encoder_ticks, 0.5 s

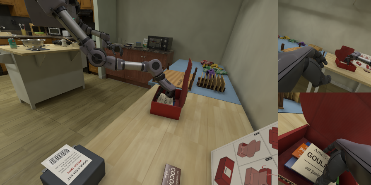R joints 31 2 55 -19 -55 36, 649 -343 876, 0 0 -100, 87 -50 0, 69, tips 14 -14 122, 25 94 128, 5 45 63, -12 43 56, -28 40 51. L joints -27 69 120 145 -21 -33, 380 251 1046, 6 -86 -50, -96 9 -26, 33, tips 15 -23 124, 23 -71 125, 5 -71 125, -13 -71 122, -33 -72 109. Torso joints 554. Base. Camera 308 -973 1241, 22 87 -44, 97 -21 7
2403,2074,2675,1834,1428,2457,69,14,-14,122,25,94,128,5,45,63,-12,43,56,-28,40,51,1739,2835,3414,3698,1814,1673,33,15,-23,124,23,-71,125,5,-71,125,-13,-71,122,-33,-72,109,554,0,0,2048

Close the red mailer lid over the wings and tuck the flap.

2374,2075,2862,1865,1274,2397,68,15,-12,122,25,102,125,5,44,69,-12,42,61,-27,38,56,1738,2837,3413,3704,1815,1668,33,15,-23,124,23,-71,125,5,-71,125,-13,-71,122,-33,-71,109,554,0,0,2048
